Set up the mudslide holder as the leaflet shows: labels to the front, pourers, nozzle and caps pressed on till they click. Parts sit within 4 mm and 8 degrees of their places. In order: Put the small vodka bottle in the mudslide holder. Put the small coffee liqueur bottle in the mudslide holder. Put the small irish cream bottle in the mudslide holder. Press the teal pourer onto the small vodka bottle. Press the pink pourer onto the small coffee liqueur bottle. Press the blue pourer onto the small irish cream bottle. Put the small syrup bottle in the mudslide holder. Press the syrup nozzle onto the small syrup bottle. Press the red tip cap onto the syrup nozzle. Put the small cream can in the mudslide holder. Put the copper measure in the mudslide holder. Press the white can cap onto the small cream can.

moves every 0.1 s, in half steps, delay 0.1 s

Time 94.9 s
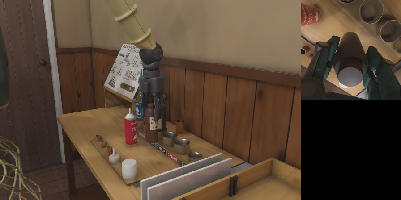C515 R500569475500600501577501436050e434419434

R525478513499572498500
R526480514500574500500
R525484517500576500500
R528488518499578498500
R529492520499580498500
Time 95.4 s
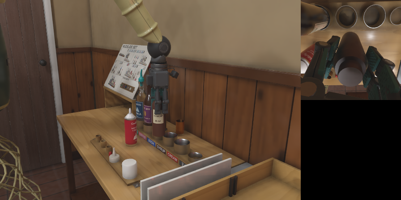C515 R507564478500600500514500401050e434415450

R530494522500582500500
R530496524502578499500e507512560
R529500526501570497500e508516558
R528504527499550498500
R525504526499530498500
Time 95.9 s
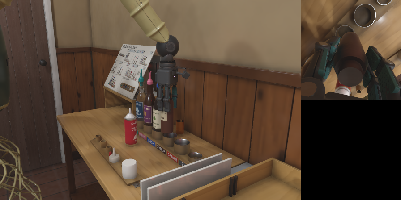C515 R516564485500600500445500416050e436417469

R514504516500514500500
R502498505500504500500
hold
hold
hold
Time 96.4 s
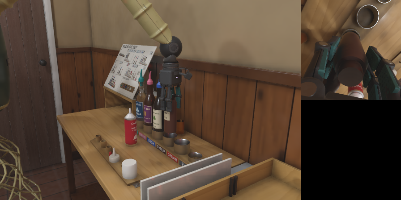C515 R518565487500600500437500422050e437420475

hold
R498520501
R496542502
R498552501
R500548500
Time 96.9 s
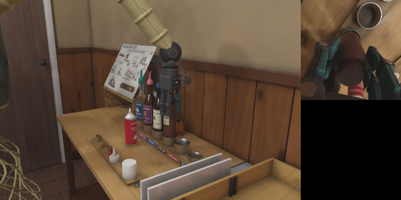C515 R518572488500600500438500422050e439423475

R498538501
R498522501
R498508501
hold
hold
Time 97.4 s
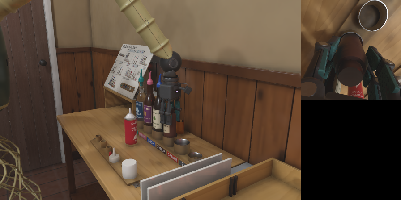C515 R518579488500600500438500422050e443429476

R498502501500500500514
hold
hold
R500498500
R500488500
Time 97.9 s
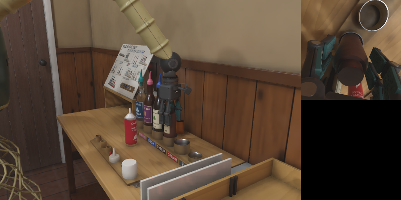C515 R518580488500600500438500422065e443429476

R500470500
R498450501
R496436502
R489436496500502500496
R479448488
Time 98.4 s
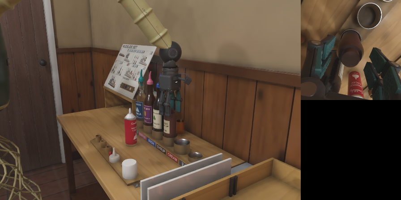C515 R518568488500600500437500422065e439423475

R461464476
R440474464500502500500
R423490456501506502500
R416506455501508502500
R417526456500508500500e482478475
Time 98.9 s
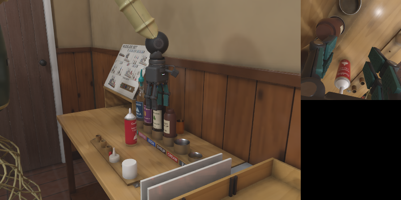C515 R503561479500600500435500424061e430410470

R419542462500510500500e493490479
R421552466499510503500e502502486
R424556468499510503500
R425562470500510500500
R428564471500508500500
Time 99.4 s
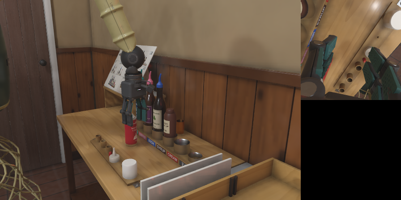C515 R481574468500600500428500431061e428408465

R432562471498508501500
R440556474498506501500
R450546481500504500500
R463532486
R479518492
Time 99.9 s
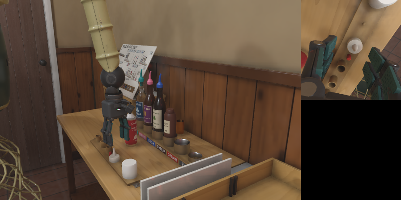C515 R465590461500600500424500435061e434415461

R490508498
hold
hold
hold
R500516500
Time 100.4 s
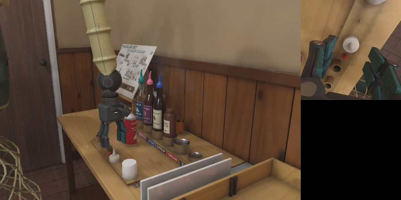C515 R463591461500600500424500435061e435416460

R501534502500500500494
R501548502
R500552500
R497544499
R500532500
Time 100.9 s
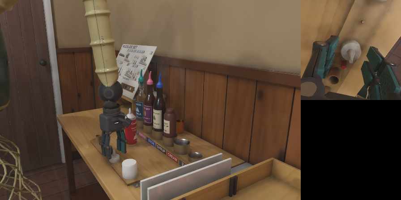C515 R463602461500600500424500435055e441425461

R501518502
R498506501500500500460
R497500499500500500460
R498500501500500500460
R498502501500500500490
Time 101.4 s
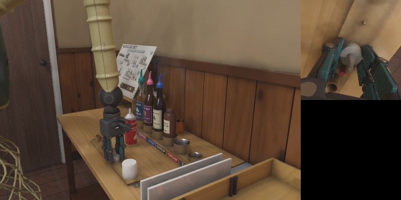C515 R463606461500600500424500435035e444429460

R498500501500500500490
R500500500500500500490
R500500500500500500490
hold
hold
R500480500
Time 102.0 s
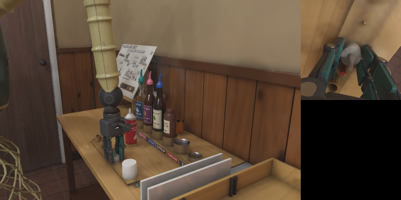C515 R463606461500600500424500435034e444429461

R503458501
R511436506500498500500
R524422513500496500500
R540416519500492500500
R555420524498490501500
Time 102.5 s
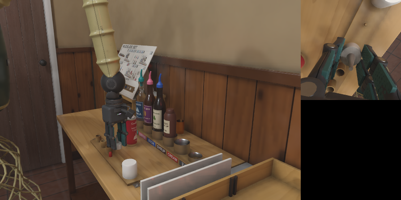C515 R467591462500600500426500433034e437419461

R565426528498490501500e470462511
R569432532500488500500e476470504
R572436533500488500500
R573438535500488500500
R575440539500488500500
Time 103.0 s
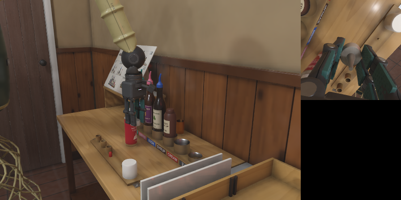C515 R485571471500600500433500425034e429408465

R576444538500488500500
R580454541502490499500
R583466544501490497500
R581484543499492498500
R571498540500494500500
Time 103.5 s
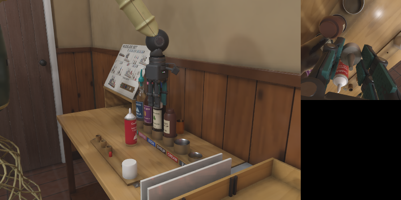C515 R507559482500600500442500419034e429409469

R552508532
R535510519
R517506508
R503500503
R497498503
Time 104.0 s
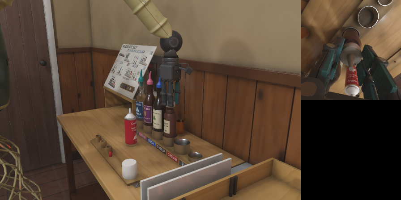C515 R518560488499600500443500418035e435417473

hold
R500500500
hold
R499500498
R499500498
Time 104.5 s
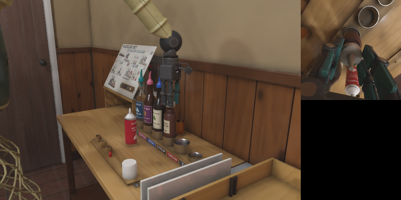C515 R518560488500600500443500418036e435417473

R499500498
hold
hold
R496512502
R496524502
R499528503
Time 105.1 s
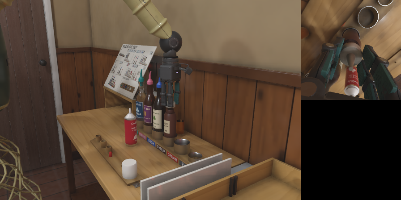C515 R518561488500600500443500418037e435418473

R501522502
R498516501
R498514501
R498512501
R498516501
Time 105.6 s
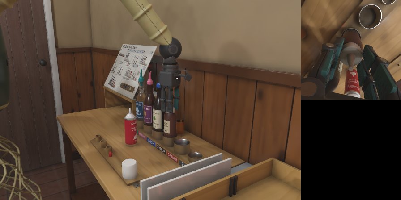C515 R518567488500600500443500418037e438421474

hold
hold
R498508501
R498500501500498500515
hold
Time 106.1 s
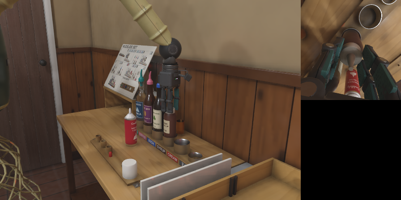C515 R518567488500600500443500418037e438421474

hold
hold
R498494501e500496491
R500478500
R499460498
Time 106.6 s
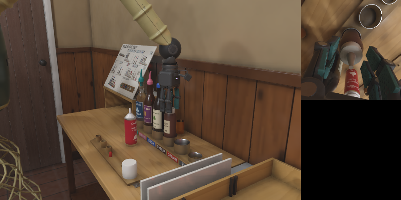C515 R518566488500600500444500417052e438420473

R496446500
R491442500500502500476
R477452493
R458466486500502500500
R437482478500508500500
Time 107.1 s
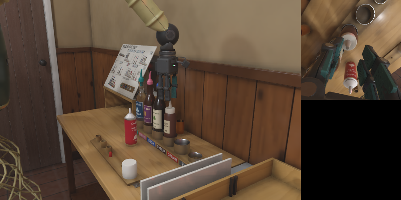C515 R514553487500600500443500418028e431412471

R421494472500516500500
R413514469501522502500
R415534468499526503500
R423552467498530501500
R430562470500530500500
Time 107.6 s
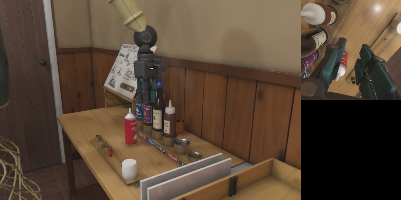C515 R493557478500600500428500430028e422402471

R433570473501530502500
R436572474501530502500
R439576477500530500500
R442578478500530500500
R442578478500528500500
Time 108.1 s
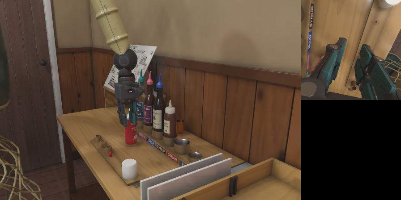C515 R475577471500600500411500454028e427407471

R442578478500526500500
R450572481500522500500
R456562485500514500500
R465546490500508500500
R477532493
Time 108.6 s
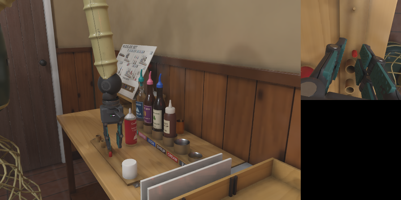C515 R461597465500600500404500473028e438420467

R488516497
hold
hold
R500498500
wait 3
R499498503
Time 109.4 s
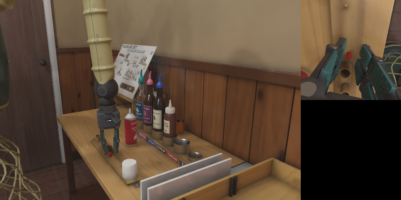C515 R459600465500600500404500473028e440423466

hold
hold
hold
R500514500
R499526498
R499528498
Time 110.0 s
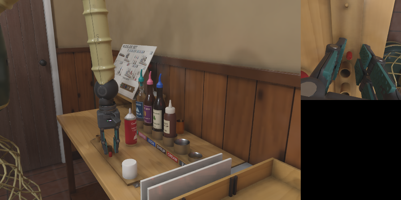C515 R459600465500600500404500473028e441424466

R500524500
R498514501
R498506501500500500472
hold
R501502502
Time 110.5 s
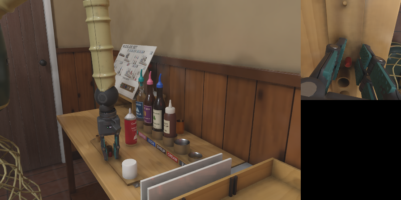C515 R459606465500600500404500473028e444429465

hold
hold
hold
hold
R498482501
R501460502
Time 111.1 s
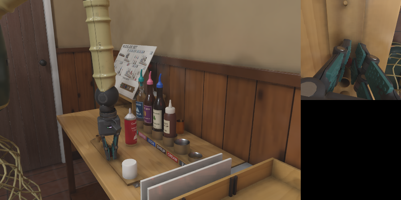C515 R459606465500600500404500473012e444429465

R508436503500494500500
R520422506498488501500
R536418512498478501500
R550418515498468501500e455444507
R564422515500462500500e462454498
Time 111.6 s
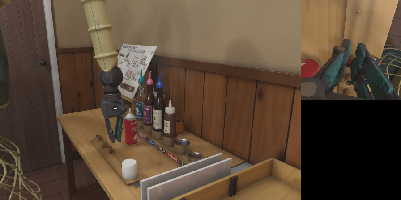C515 R465587467500600500408500461012e434415468

R569428517500460500500e470466496
R573432520500458500500
R573436522500458500500
R576436523500458500500
R576438523500458500500
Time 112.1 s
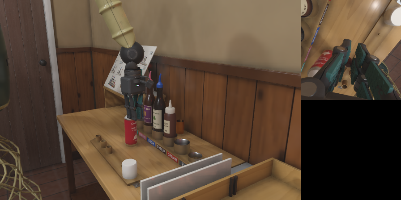C515 R484567472500600500430500428012e426405466

R577442524500460500500
R580446527499460498500
R581454529499460498500
R583464533500464500500
R579478534500472500500
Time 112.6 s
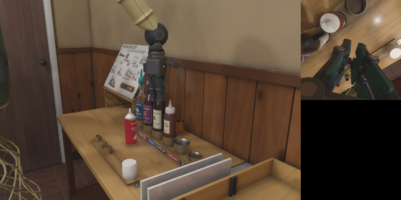C515 R507552479500600500463500407012e427406462

R570494534500482500500
R553502531501490497500
R534504522501496497500
R515502513
hold
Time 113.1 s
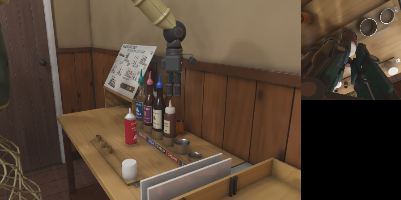C515 R522551487499600500475500403012e434414463

R499498503
hold
hold
R499500498
hold
R499500498
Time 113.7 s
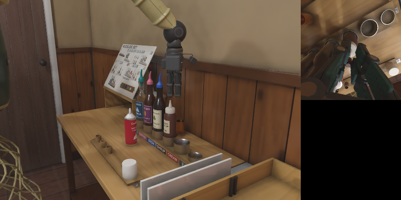C515 R522551487500600500475500403012e434415464

hold
hold
hold
R498508501
R498518501
R498520501
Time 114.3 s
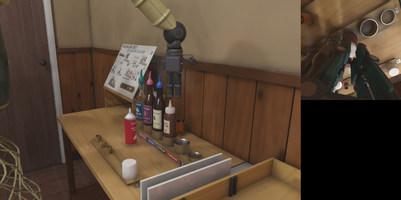C515 R522553487500600500475500403012e434415464

R500516500
R500514500
R498512501e506508495
R498512501
R500514500
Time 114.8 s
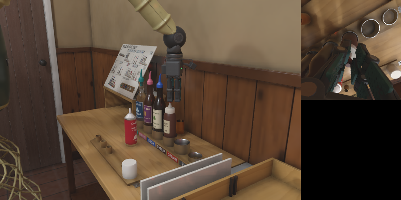C515 R522556487500600500475500403012e436417464

R500516500
hold
hold
R497508499
R497500499499500498514
hold
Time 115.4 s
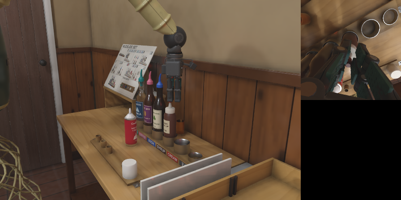C515 R522556487500600500475500403012e436418463

hold
hold
R500494500
R500480500
R497464497500498500540
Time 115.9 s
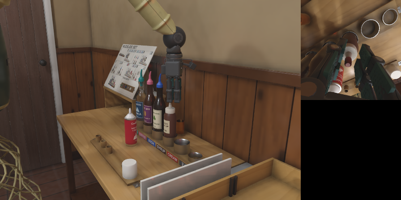C515 R522556487500600500475500403026e436417464

R482460490500494500540
R470464483500486500540
R458474475500468500517
R447484471499450503500
R440496479499438503500
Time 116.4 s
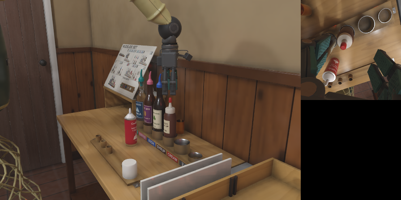C515 R516547483501600500488500401080e430409457

R436504489500430500500e478484433
R433512497500424500500e481492434
R429520503498420501500e488498444
R431526513498420501500
R437530522501420502500
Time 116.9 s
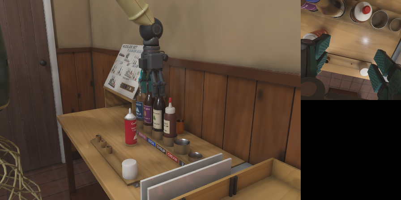C515 R498549480501600500554500416080e424405441

R440534527499420503500
R443536528498422501500
R447536533500430500500
R449536534501444502500e514520492
R460530527501466502500e512514501
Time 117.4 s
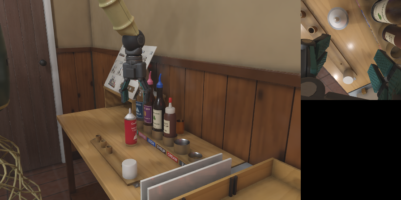C515 R482559487500600500597500476080e426409434

R471520519500486500500e508506512
R485510511500496500500e504500509
hold
R498500501
hold
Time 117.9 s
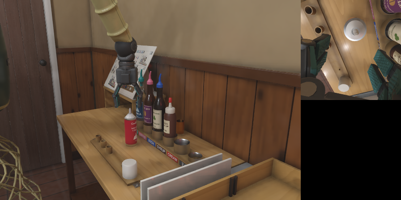C515 R475564492500600500600500492080e428410436

R500502504
R500510515
R502524528
R503542536
R502556539500500500488
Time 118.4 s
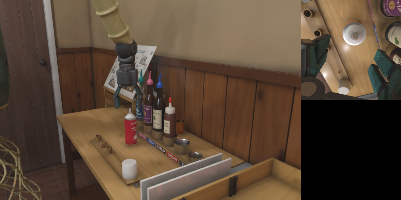C515 R475567495500600500600500492080e430412440

R501564526
R500562511
R499552503
R498538501
R499520503
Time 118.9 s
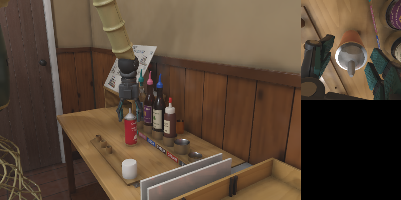C515 R475583500499600500600501492068e438421453

R499506503501498497460
R501500502501498497460
R500500500500500500460
R500502500500502500460
R499500498500500500490
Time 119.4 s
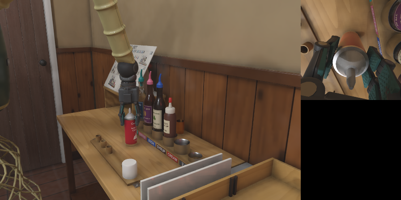C515 R475586501500600500600500493052e440423455

R500500500500500500490
R500500500500500500490
hold
hold
R500480500500502500500e493490484
R504458494500506500500
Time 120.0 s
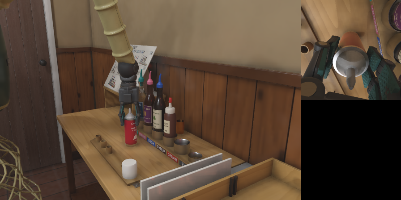C515 R475586500500600500600500492051e440423454

R516436482500524500500
R527424468500546500500
R538428459500566500500
R548440452500580500500
R556450448500586500500e479476492
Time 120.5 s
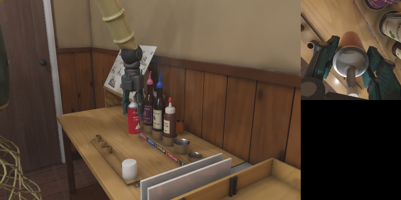C515 R481570494500600500592500460051e432413446

R559456447500586500500
R563466445500586500500
R566472446497586499500
R569478449497586499500
R573484452499584498500
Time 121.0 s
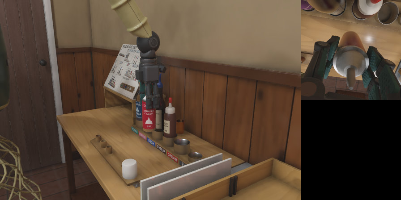C515 R498559479500600500532500405051e429409447

R575494457499582498500e523524527
R576506468500578500500e530534533
R576520483499566498500e538546540
R571530497499550498500e540552539
R553530505499528498500e533546529
